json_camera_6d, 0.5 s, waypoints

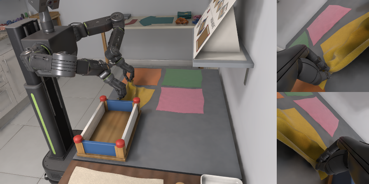R -96 22 1233, 7 85 52, 97 6 -22, 0, tips 13 33 105, 18 44 106, 4 42 104, -11 38 102, -23 40 92. L -56 -75 1382, 7 85 52, -97 -6 22, 0, tips 14 -31 104, 19 -42 106, 2 -37 105, -11 -38 103, -24 -40 92. Base. Camera 713, -7 -85 -52
{"right": {"position": [-0.096, 0.022, 1.233], "rotation": [0.219, -0.524, 0.823, 0.973, 0.057, -0.222], "gripper": 0.000, "thumb": [0.013, 0.033, 0.105], "index": [0.018, 0.044, 0.106], "middle": [0.004, 0.042, 0.104], "ring": [-0.011, 0.038, 0.102], "little": [-0.023, 0.040, 0.092]}, "left": {"position": [-0.056, -0.075, 1.382], "rotation": [-0.219, 0.526, -0.822, -0.973, -0.058, 0.222], "gripper": 0.000, "thumb": [0.014, -0.031, 0.104], "index": [0.019, -0.042, 0.106], "middle": [0.002, -0.037, 0.105], "ring": [-0.011, -0.038, 0.103], "little": [-0.024, -0.040, 0.092]}, "base": [0.000, 0.000, 0.000]}

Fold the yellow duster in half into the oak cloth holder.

{"right": {"position": [-0.094, 0.006, 1.222], "rotation": [0.207, -0.525, 0.826, 0.976, 0.051, -0.212], "gripper": 0.000, "thumb": [0.017, 0.064, 0.088], "index": [0.016, 0.025, 0.097], "middle": [0.004, 0.036, 0.101], "ring": [-0.011, 0.038, 0.102], "little": [-0.023, 0.040, 0.092]}, "left": {"position": [-0.056, -0.091, 1.372], "rotation": [-0.205, 0.526, -0.826, -0.976, -0.051, 0.210], "gripper": 0.000, "thumb": [0.017, -0.060, 0.090], "index": [0.015, -0.023, 0.096], "middle": [0.005, -0.030, 0.101], "ring": [-0.011, -0.039, 0.103], "little": [-0.023, -0.040, 0.092]}, "base": [0.000, 0.000, 0.000]}
